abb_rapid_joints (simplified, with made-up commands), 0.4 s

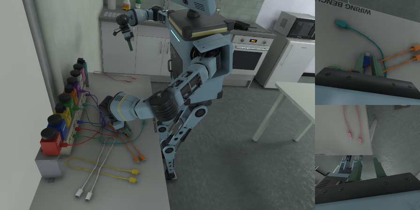R joints 89 82 -83 111 -71 94 -150, 312 -395 205, -32 27 -91, -6 -96 -27, 34. L joints 81 42 -99 83 -86 89 36, 380 283 20, -50 5 -87, 11 99 0, 22. Torso joints 496. Base. Camera 471 1011 798, -23 -75 -62, -97 20 13
T_ROB_R: MoveAbsJ [89.1,81.9,-82.7,111.3,-70.7,93.5,-150.1], v10, fine, tool0;
T_ROB_R: g_MoveTo 34.0;
T_ROB_L: MoveAbsJ [81.3,41.6,-99.1,83.2,-85.8,89.2,35.6], v10, fine, tool0;
T_ROB_L: g_MoveTo 22.0;
Set_torso [495.9];
Set_base [0.0,0.0,0.0];

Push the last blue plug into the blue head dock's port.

T_ROB_R: MoveAbsJ [89.1,81.6,-82.7,111.1,-70.7,93.6,-150.0], v10, fine, tool0;
T_ROB_L: MoveAbsJ [80.9,39.6,-99.0,79.4,-85.8,89.2,33.5], v40, fine, tool0;
Set_base [0.1,0.0,0.0];
